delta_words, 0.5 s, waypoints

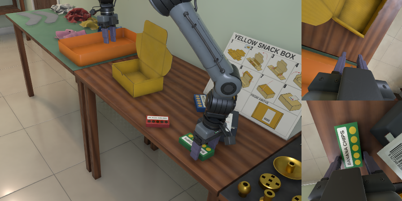R 200 648 753, -8 99 11, 80 0 60, 71. L -184 504 1392, 8 99 -13, -64 -6 -76, 36. Base. Camera 666, 2 52 85, 100 -4 0

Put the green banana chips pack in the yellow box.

R tipaway 0 close 6 L down 1 B500500500
